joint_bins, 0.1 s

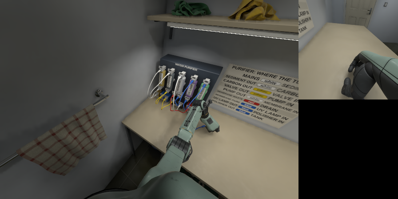R joints 89 46 54 -37 -92 121, -44 -727 35, -6 -44 -90, -90 41 -13, 11, tips 22 35 129, 23 78 131, 8 52 89, -14 48 79. Torso joints 570. Base. Head -54 43. Camera 78 -68 756, 43 -59 -68, -81 -59 0

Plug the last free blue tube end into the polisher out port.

120 126 130 121 117 139 26 128 128 128 128 128 128 128 128 128 128 128 128 128 128 128 128 128 128
